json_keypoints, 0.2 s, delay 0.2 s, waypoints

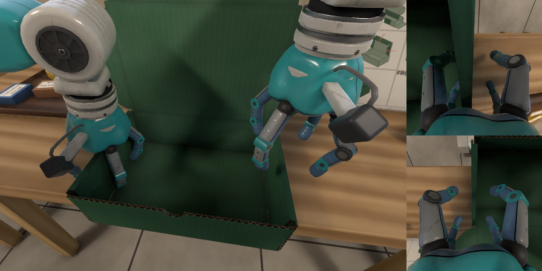R 356 -77 865, 1 1 -100, 72 70 1, 75, tips 0 -44 123, 44 0 123, 0 44 123, -44 0 123. L 363 201 780, 2 16 -99, -71 69 10, 73, tips 0 45 123, 39 0 123, 0 -42 123, -44 0 123. Base. Head 7 42. Camera 158 9 1050, 74 9 -67, 12 -99 0
{"right": {"points": [355.1, -77.9, 984.9, 322.3, -109.5, 864.2, 390.0, -43.6, 865.5], "thumb": [0.0, -44.3, 123.3], "index": [44.1, 0.0, 123.0], "middle": [0.0, 43.6, 123.1], "ring": [-44.3, 0.0, 123.4]}, "left": {"points": [360.7, 181.0, 898.1, 329.4, 232.9, 784.6, 395.7, 168.6, 774.9], "thumb": [0.0, 44.5, 123.3], "index": [38.6, 0.0, 122.5], "middle": [0.0, -41.8, 123.0], "ring": [-44.3, 0.0, 123.4]}, "base": [0.0, 0.0, 0.000], "head": [0.122, 0.731]}

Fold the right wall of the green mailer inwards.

{"right": {"points": [351.8, -92.4, 984.8, 318.8, -125.7, 864.6, 386.6, -59.3, 865.1], "thumb": [0.0, -44.4, 123.3], "index": [44.2, 0.0, 123.0], "middle": [0.0, 43.9, 123.1], "ring": [-45.1, 0.0, 123.5]}, "left": {"points": [360.0, 181.7, 886.1, 320.8, 242.8, 775.7, 399.8, 167.0, 760.9], "thumb": [0.0, 44.1, 123.4], "index": [61.7, 0.0, 123.5], "middle": [0.0, -59.4, 124.0], "ring": [-44.2, 0.0, 123.5]}, "base": [0.0, -0.1, 0.000]}
